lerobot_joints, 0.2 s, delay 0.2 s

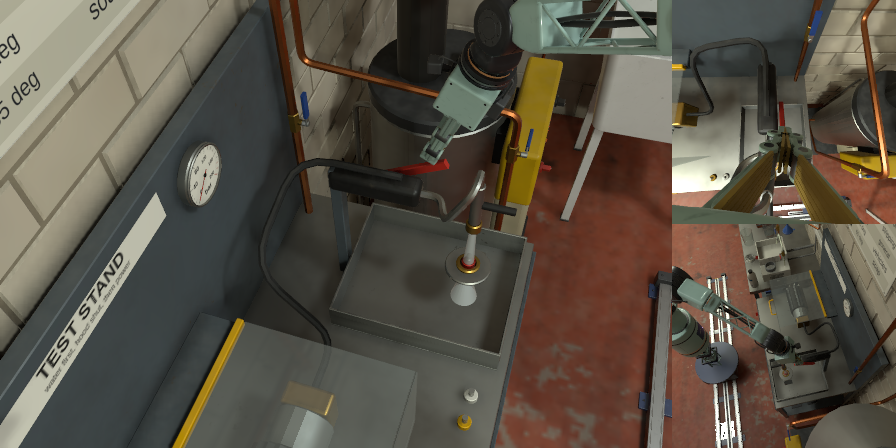R joints 37 41 80 13 43 145, 852 -550 421, 33 -6 -94, -17 -98 0, 0. Torso joints 279. Camera 662 315 1337, 26 -56 -79, -94 -34 -7
{"j1.pos": 36.8, "j2.pos": 40.8, "j3.pos": 79.6, "j4.pos": 12.9, "j5.pos": 42.7, "j6.pos": 145.0, "grip.pos": 0, "t1.pos": 278.7}

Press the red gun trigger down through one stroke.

{"j1.pos": 36.3, "j2.pos": 39.5, "j3.pos": 74.6, "j4.pos": 11.5, "j5.pos": 48.2, "j6.pos": 147.3, "grip.pos": 28, "t1.pos": 278.8}
